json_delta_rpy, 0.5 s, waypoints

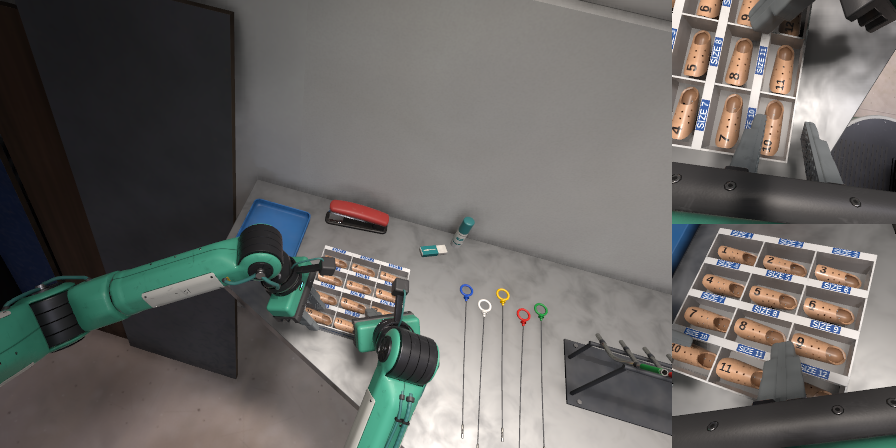R 560 -244 42, 59 28 -76, 44 -90 0, 0. L 525 -139 45, 0 -50 -87, -100 -1 0, 34. Camera 186 -193 832, 58 8 -81, 26 -96 10

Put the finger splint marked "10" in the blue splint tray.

{"right": {"position": {"x": 0.0, "y": 0.7, "z": -10.1}, "rotation": {"roll": -0.3, "pitch": 1.4, "yaw": 0.0}}, "left": {"position": {"x": 1.2, "y": -1.5, "z": -9.2}, "rotation": {"roll": 0.0, "pitch": 0.0, "yaw": -0.5}}}
